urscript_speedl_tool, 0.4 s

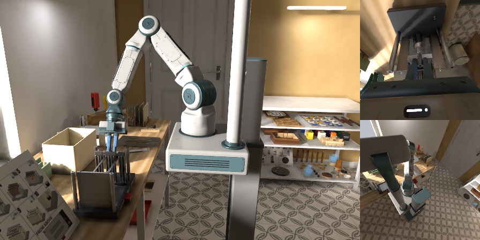R -278 462 1084, -3 88 -47, 100 0 -6, 13. Base. Camera 623, 0 29 96, 100 -1 0

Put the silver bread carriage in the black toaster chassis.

speedl(in_tool([0.009, 0.001, 0.021, 0.00, 0.00, 0.00]), a=5)
rq_move(255)
set_base([0.000, 0.000, 0.000])
